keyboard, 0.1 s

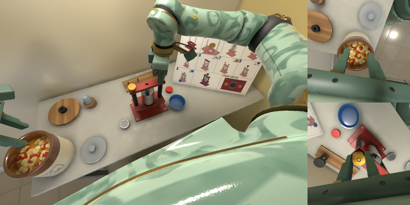R 30 363 322, 0 100 0, -20 0 -98, 27. L -365 329 88, 0 100 0, 38 0 -92, 41. Base. Head -26 60. Camera 582, 0 87 50, 100 0 0

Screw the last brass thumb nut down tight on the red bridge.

R> z11
